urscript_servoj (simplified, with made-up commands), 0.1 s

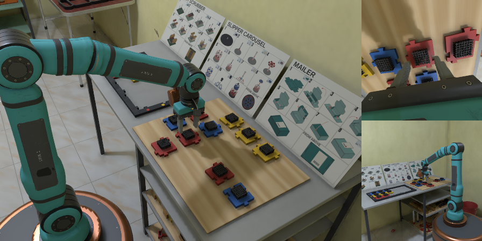R joints 12 -3 119 1 64 -92, 582 -106 68, 0 1 -100, -98 18 0, 58. Camera -84 -807 893, 52 58 -63, 76 -66 2
servoj([0.2056, -0.0458, 2.0755, 0.0119, 1.1104, -1.6016])
rq_move(120)

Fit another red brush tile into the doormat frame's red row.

servoj([0.2090, -0.0450, 2.0789, 0.0052, 1.1059, -1.6022])
